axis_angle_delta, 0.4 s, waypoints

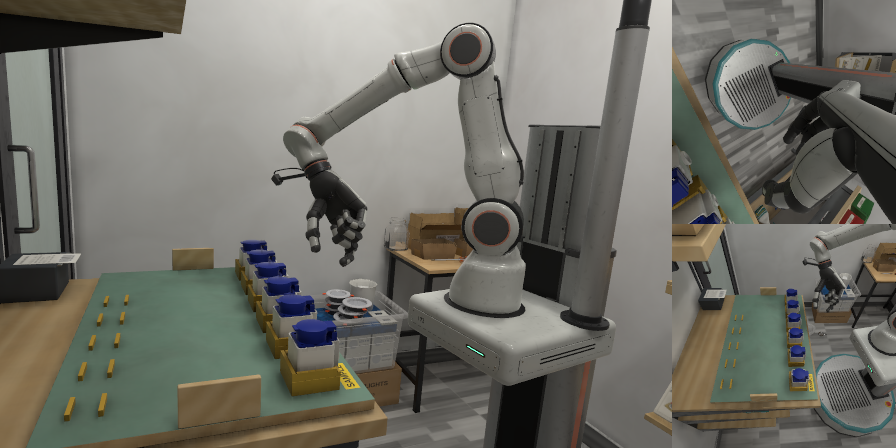R 333 -208 108, 38 65 -66, -86 -3 -52, 43, tips 22 20 175, 22 107 169, 9 62 106, -14 57 94, -30 56 84. Base. Camera 829 684 380, -48 -85 -19, -87 48 5

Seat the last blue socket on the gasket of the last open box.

position: 3.5 0.8 -1.4; rotation: 0.62 -0.04 -0.78 39.0; gripper: 2.4; thumb: 0.2 1.2 -2.1; index: 0.3 -1.7 -1.3; middle: 0.0 0.0 0.0; ring: 0.0 0.0 0.0; little: 0.0 0.0 -0.1
base: 0.0 0.0 0.0
